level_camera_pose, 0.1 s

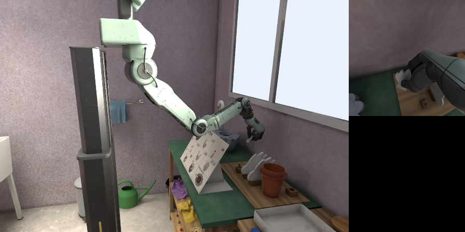R 507 434 1201, -6 90 42, 85 26 -45, 4, tips 19 40 149, 30 63 149, 8 62 149, -13 52 68. Base. Camera 637, 0 24 97, 100 0 0
R627608550494590542585526455004t500500500i500500500m500500500r500500500 B500500500

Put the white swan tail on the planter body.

R624604556501590543576528441000t502519494i498492497m499492496
